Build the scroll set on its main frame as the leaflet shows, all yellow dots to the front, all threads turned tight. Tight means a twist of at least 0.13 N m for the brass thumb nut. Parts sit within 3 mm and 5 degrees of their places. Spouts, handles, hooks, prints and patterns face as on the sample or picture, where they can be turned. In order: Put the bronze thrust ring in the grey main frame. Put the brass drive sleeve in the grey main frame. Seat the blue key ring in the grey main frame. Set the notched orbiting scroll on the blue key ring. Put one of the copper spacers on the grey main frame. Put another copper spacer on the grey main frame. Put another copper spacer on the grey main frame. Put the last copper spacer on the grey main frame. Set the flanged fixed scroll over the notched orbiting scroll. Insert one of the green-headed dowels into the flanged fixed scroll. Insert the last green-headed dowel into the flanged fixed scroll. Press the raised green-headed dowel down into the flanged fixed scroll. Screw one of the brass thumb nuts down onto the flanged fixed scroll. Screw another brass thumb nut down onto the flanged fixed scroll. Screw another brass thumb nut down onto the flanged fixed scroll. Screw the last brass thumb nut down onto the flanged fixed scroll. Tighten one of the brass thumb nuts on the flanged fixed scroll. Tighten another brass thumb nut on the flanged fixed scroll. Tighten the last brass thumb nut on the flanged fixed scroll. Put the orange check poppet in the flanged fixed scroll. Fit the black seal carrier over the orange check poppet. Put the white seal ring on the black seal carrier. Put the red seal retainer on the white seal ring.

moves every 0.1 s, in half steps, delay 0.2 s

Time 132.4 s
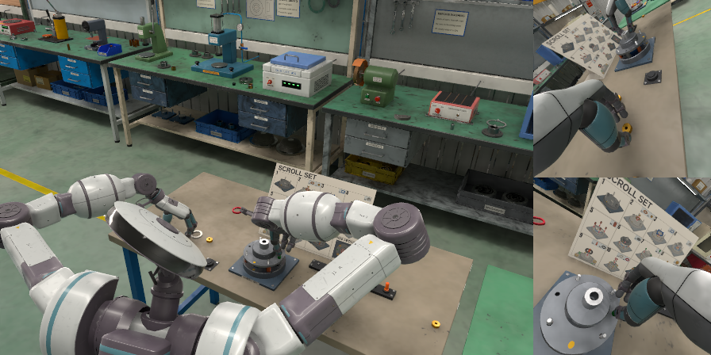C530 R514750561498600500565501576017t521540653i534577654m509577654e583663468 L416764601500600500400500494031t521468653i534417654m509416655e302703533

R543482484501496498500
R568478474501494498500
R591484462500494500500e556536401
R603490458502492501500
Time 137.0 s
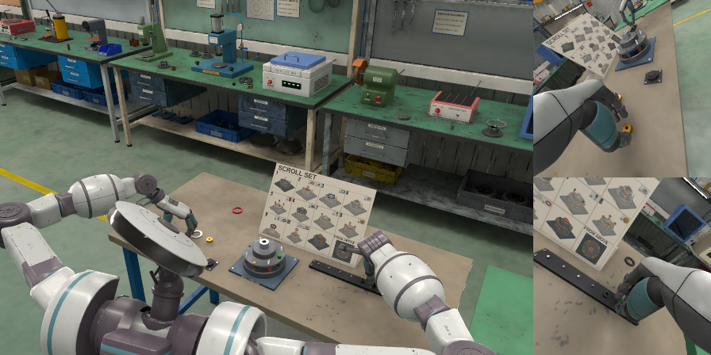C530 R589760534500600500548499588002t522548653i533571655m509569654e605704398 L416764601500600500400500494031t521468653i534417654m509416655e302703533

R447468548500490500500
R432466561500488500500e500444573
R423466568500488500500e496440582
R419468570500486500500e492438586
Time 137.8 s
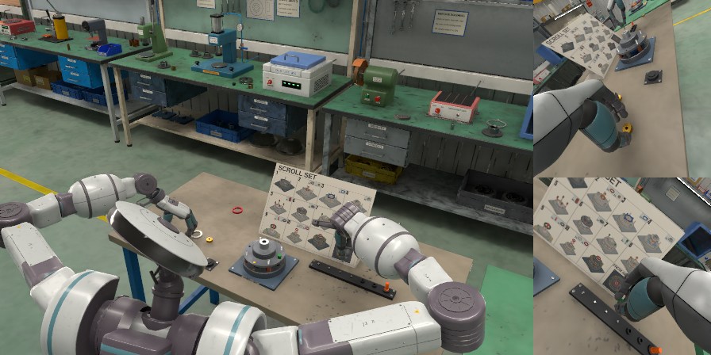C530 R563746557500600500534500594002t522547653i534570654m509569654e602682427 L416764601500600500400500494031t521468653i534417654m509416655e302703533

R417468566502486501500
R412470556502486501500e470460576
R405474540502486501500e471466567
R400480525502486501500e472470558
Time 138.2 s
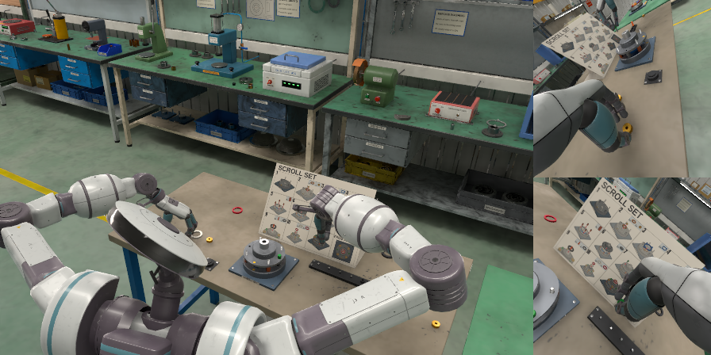C530 R548740569500600500526500597002t522547653i534570654m509569654e597673440 L416764601500600500400500494031t521468653i534417654m509416655e302703533

R394480512502486501500e470470552
R389484505500486500500e469470551
R387482504500486500500e466468552
R387484504500486500500e462468554
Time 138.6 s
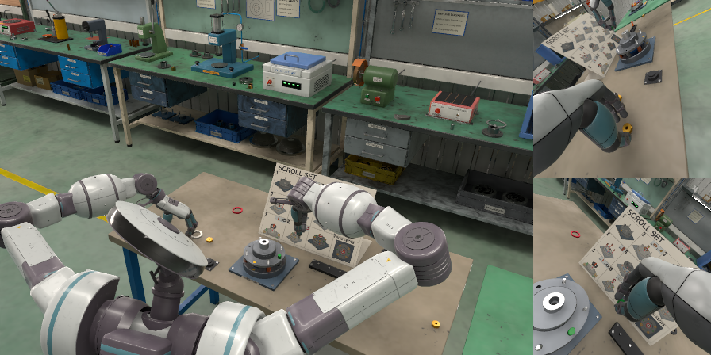C530 R524736573500600500515500599002t522547653i534570654m509569654e589665455 L416764601500600500400500494031t521468653i534417654m509416655e302703533

R387484504500486500500e460468553
R390486503499486502500e458470554
R392488504501486503500e455472554
R406500504502488501500e461484551
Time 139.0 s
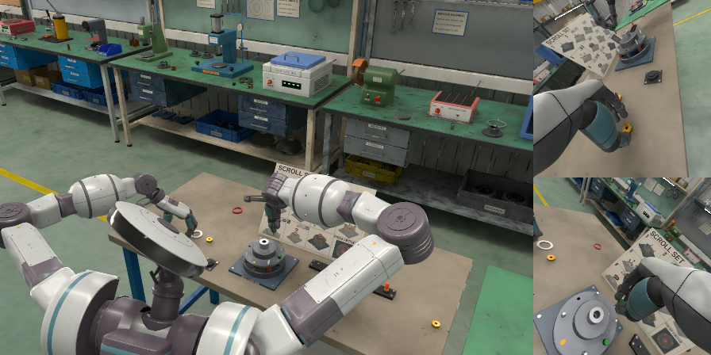C530 R501733574501600500505500600002t522547653i534570654m509569654e581658466 L416764601500600500400500494031t521468653i534417654m509416655e302703533

R426522502500490500500e469494547
R454544502e481508538
R477560503e496524530
R494558501e512544522
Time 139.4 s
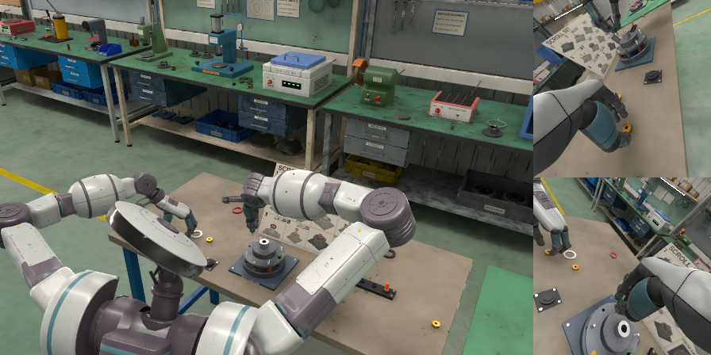C530 R486735574501600500499500600002t522547653i534570654m509569654e575656474 L416764601500600500400500494031t521468653i534417654m509416655e302703533

R500542500e518548516
R501522498e514534508
hold
hold
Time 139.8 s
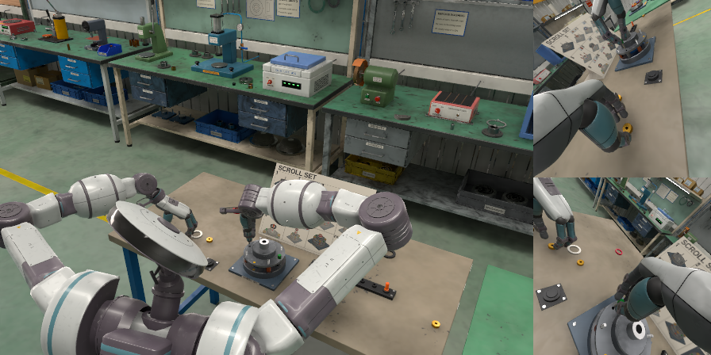C530 R484745574500600500498500600002t522547653i534570654m509569654e575663479 L416764601500600500400500494031t521468653i534417654m509416655e302703533

hold
hold
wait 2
Rt501511496i499494498m499495498
R499502502499498497500t501514495i499492498m499493497
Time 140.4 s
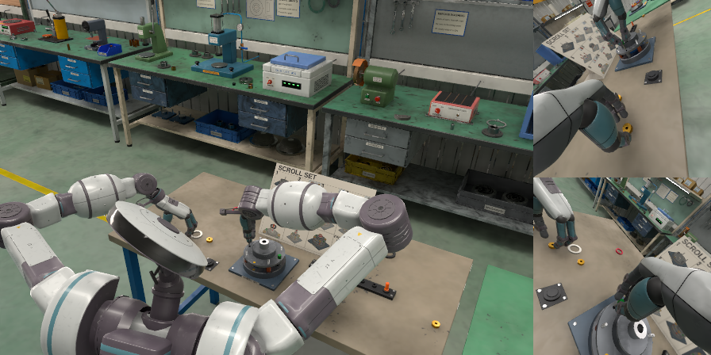C530 R484745574500600500498500600002t522547653i534570654m509569654e576664480 L416764601500600500400500494031t521468653i534417654m509416655e302703533

R500504504500498496500t501515495
R499506506500500493500
R500508504500500493500
R498510503500500493500m500496499
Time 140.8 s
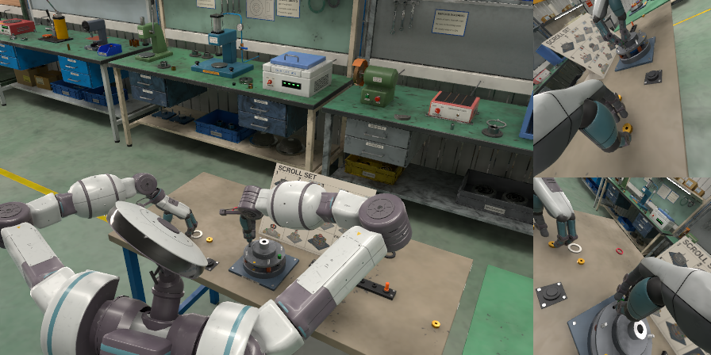C530 R484746574502600500498500600000t522551652i535570655m508565652e575664481 L416764601500600500400500494031t521468653i534417654m509416655e302703533

R499514502e498512511
R500518500e509526508
R501526498e514536508
R503530499t501509497i498492497m500497499e511534509
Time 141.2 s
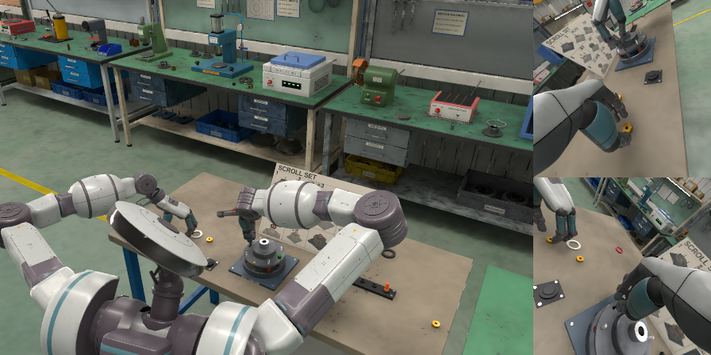C530 R484747575506600500498500600000t521552652i535570655m508564652e573664483 L416764601500600500400500494031t521468653i534417654m509416655e302703533

R500530500i498494498e506526509
R500522500t500506498m500497499e503518507
R498514499t501508497i498494498m500496498
R500510500
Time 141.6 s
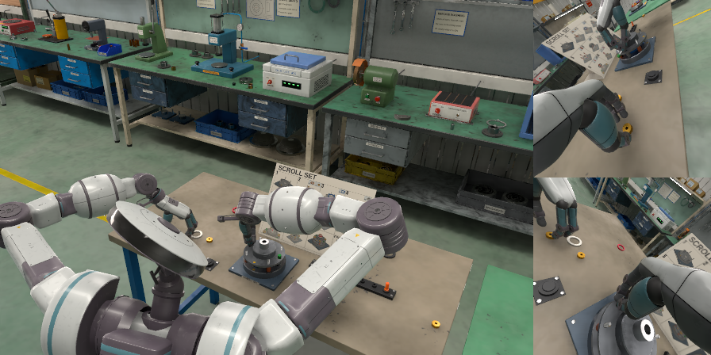C530 R485753575506600500498500600000t522556651i534567654m508564653e575670485 L416764601500600500400500494031t521468653i534417654m509416655e302703533

hold
R500510500
hold
hold
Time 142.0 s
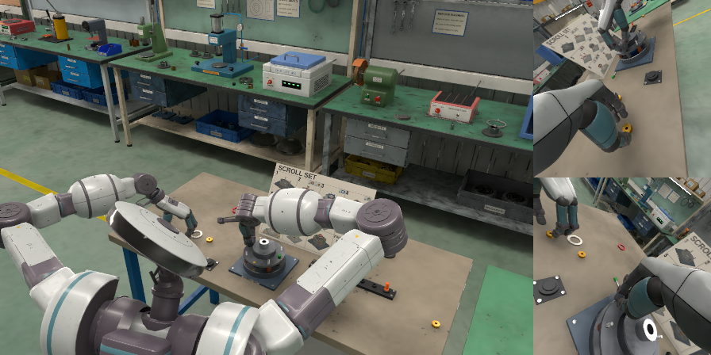C530 R484753575506600500498500600000t522556650i533567654m509564653e575671485 L416764601500600500400500494031t521468653i534417654m509416655e302703533

Rt501507497m499497499
Ri499494498
hold
Rt501506497
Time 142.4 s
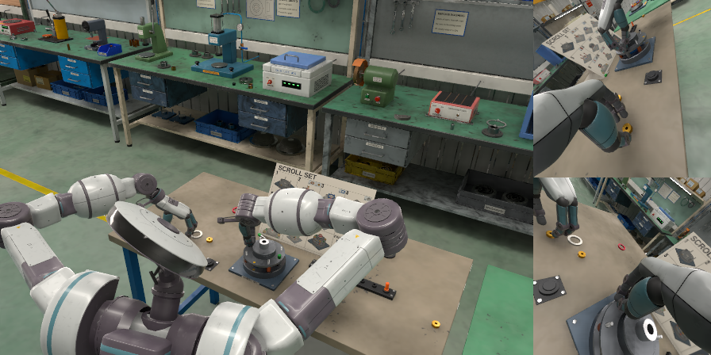C530 R484753575506600500498500600000t522556650i533567654m508564653e575671485 L416764601500600500400500494031t521468653i534417654m509416655e302703533

hold
Rt501507497
hold
hold
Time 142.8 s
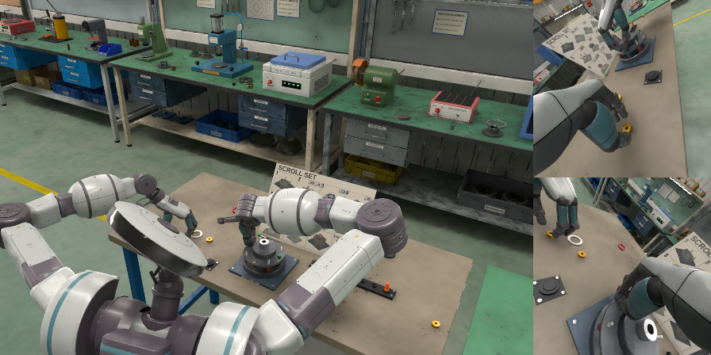C530 R484753575506600500498500600000t522556650i534567654m508563653e575671485 L416764601500600500400500494031t521468653i534417654m509416655e302703533

R502504501t501507498m500497498 L500504500
R502500501t500500501i499499499m501502500 L501508503
Rt499489502i500506500m501509501 L501514503499500502500
R500500500502498501500t499484503i501510501m501513502 L501518503
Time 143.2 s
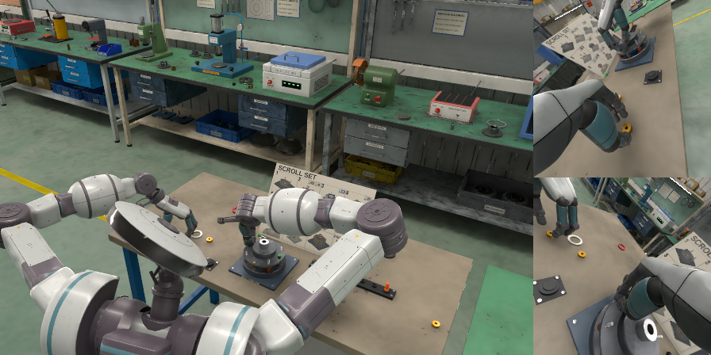C530 R484753575506600500498500600000t522556650i534567654m508563653e575671485 L416765601500600500400500494031t521468653i534417654m509416655e302703533

Rt499484503i500508501 L500520500
R501500498500500500500t500486502 L500518500
R500496500t500489502 L500514500
R500486500t500491501 L500510500
